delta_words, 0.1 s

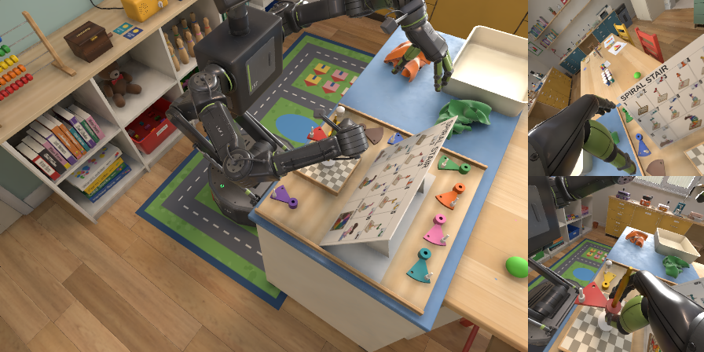R 160 803 637, -32 92 24, 59 0 81, 22, tips 15 26 124, 24 63 126, 6 64 125, -10 43 56, -22 42 51. L 363 612 683, 0 100 0, -82 0 58, 96, tips 15 12 123, 21 -106 124, 4 -106 125, -13 -107 122, -28 -104 102. Base. Camera 1713, -5 84 54, 100 6 0

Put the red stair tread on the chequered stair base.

R down 27 tipaway 0 close 14t500514497i499493499m501494497r500500500l500500500 L right 0 B500500500
